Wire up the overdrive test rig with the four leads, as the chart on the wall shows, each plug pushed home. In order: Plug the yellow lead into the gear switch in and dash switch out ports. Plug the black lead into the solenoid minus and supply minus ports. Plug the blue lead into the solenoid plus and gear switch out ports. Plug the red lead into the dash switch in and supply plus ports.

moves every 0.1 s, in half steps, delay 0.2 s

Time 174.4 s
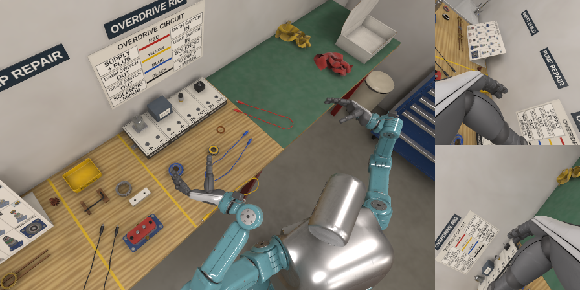C561 R632704404401498484484518597096t515488623i521606624m504606625e710769377 L494683330465493593588463530096t515512623i521394624m504394625e501714242

hold
Lm500502500
Li498500500m500519499
Li496500500m500544485
Li495500500m501555462
Lm502540457
Li498500500m502517469
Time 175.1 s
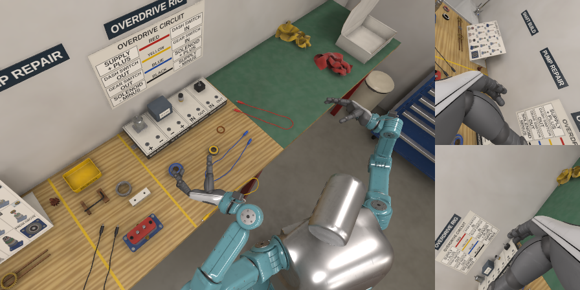C561 R632704404401497484484518597096t515488623i521606624m504606625e710769377 L494683330465493593588463530085t515512623i518395624m504428617e501714242

Lm501504487
Lm500501493
hold
Rm500498500 Lm500500497
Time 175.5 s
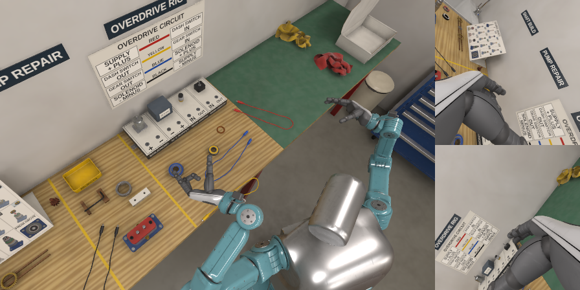C561 R632704404401497484484518597096t515488623i521606624m504606625e710769377 L494683330465493593588463530072t515512623i516395624m506456577e501714242

Ri498500500m500481499
Ri496500500m500456485
Ri495500500m501445462
Rm502460457
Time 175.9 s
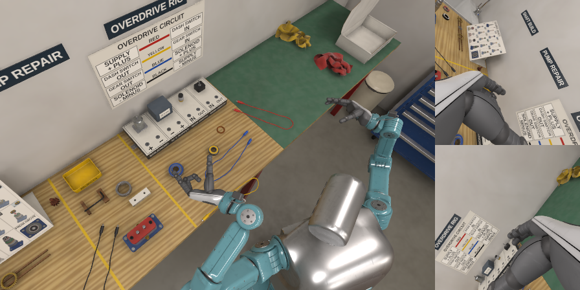C561 R632704404401497484484518597096t515488623i520606624m504593625e710769377 L494683330465493593588463530072t515512623i516395624m506456575e501714242

Ri498500500m502483469
Rm501496487
Rm500499493
hold
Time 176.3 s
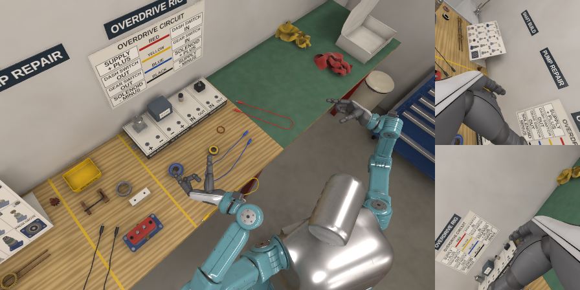C561 R632704404401497484484518597072t515488623i516605624m506544579e710769377 L494683330465493593588463530072t515512623i516395624m506456575e501714242

R500496500m500500497 L500496500
R501488497e504486495 L501488497e506486491
R502476496e507474489 L501478494e511470484
R501466494e508464486 L503466493e514458480
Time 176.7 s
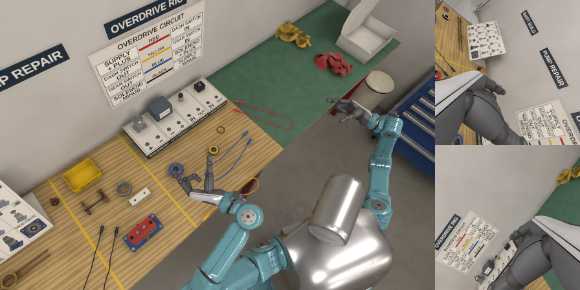C561 R632704405401497484484518597072t515488623i516605624m506544575e710768377 L494682330465493593588463530072t515512623i516395624m506456575e502713242

R501460497e505458485 L502460496e516448481
R500452500502500499500e502450487 L500452500500500500500e519440481
R502444499e500446488 L501446497e519436481
R501448497e500448488 L501448497e517438482
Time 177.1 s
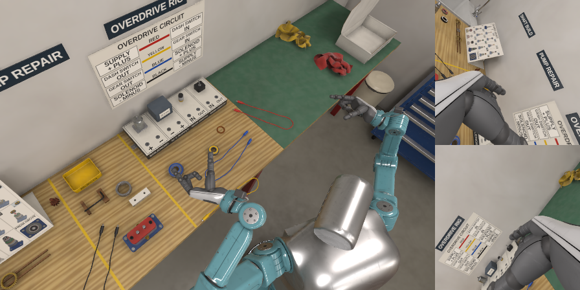C561 R632694404401498484484517597072t515488623i516605624m506544575e711758374 L494673329465493593588463530072t515512623i516395624m506456575e505702237

R500454500e501454486 L500456500e514444484
R498458501e501456486 L501458502e512446488
R500458500e501456486 L500456500e512446488
R500456500e499456487 L500456500e513444487
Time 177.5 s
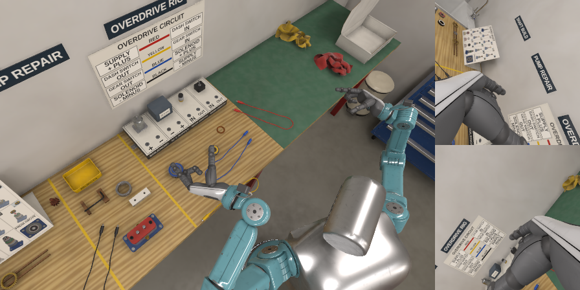C561 R632684403401498484484517597072t515488623i516605624m506544575e711747372 L494663329465493593588463530072t515512623i516395624m506456575e509689234

R500460500e499458487 L500458500e512446488
R500458500e500458488 L500458500e510446489
R500460500e502458487 L500460500e510448489
R501458502e500456488 L500458500e511448491
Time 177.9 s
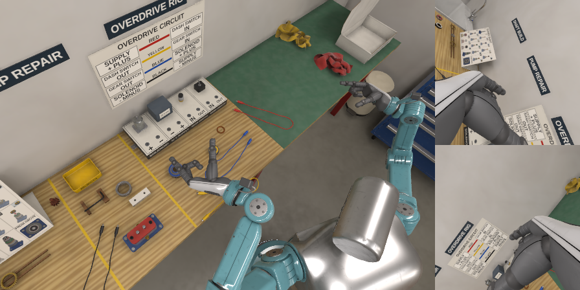C561 R632675403401498484484517597072t515488623i516605624m506544575e711738369 L494654329465493593588463530072t515512623i516395624m506456575e511677232

R499460503e498458489 L498460501e509448492
R498458501e498458489 L498460501e509448492
R498458501e498458489 L501458502e509446492
R500458500e498458489 L501458502e510446494
